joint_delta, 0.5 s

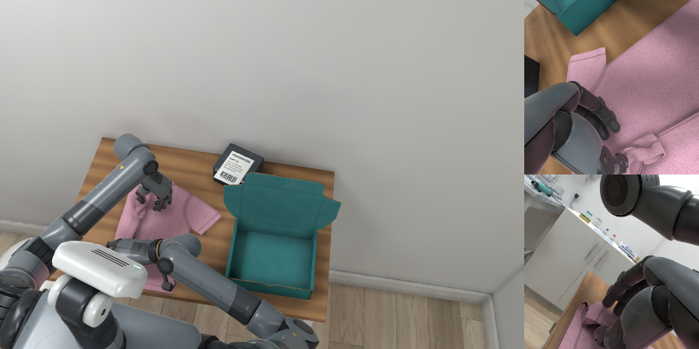R joints 31 25 -63 108 73 -38 -39, 364 185 34, -5 47 -88, -11 88 47, 24, tips 17 27 123, 25 67 124, 6 67 124, -14 67 121. L joints 32 25 -23 88 50 -96 -49, 576 175 36, -5 34 -94, -12 93 34, 26, tips 17 -25 123, 25 -68 124, 6 -68 124, -15 -69 121. Torso joints 638. Base. Camera -161 -246 1323, 59 8 -81, 24 -97 8

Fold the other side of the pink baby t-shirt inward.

R538486487519407434624523t500488500i501511500m500512500r499511500 L499502540533540481504501t500500500i500499500m500500500r500500500 B500500500
